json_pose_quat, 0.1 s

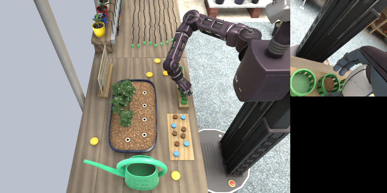R 306 -165 71, 0 0 -100, -86 50 -1, 40, tips 12 13 105, 20 65 106, 5 65 105, -8 34 55, -18 33 50. Base. Camera 537 601 1060, -1 -60 -80, -100 2 -1
{"arm": {"position": [0.306, -0.165, 0.071], "rotation": [0.001, -0.499, 0.867, -0.002], "gripper": 0.040, "thumb": [0.012, 0.013, 0.105], "index": [0.020, 0.065, 0.106], "middle": [0.005, 0.065, 0.105], "ring": [-0.008, 0.034, 0.055], "little": [-0.018, 0.033, 0.050]}, "base": [0.000, 0.000, 0.000]}

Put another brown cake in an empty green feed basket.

{"arm": {"position": [0.306, -0.160, 0.088]}}
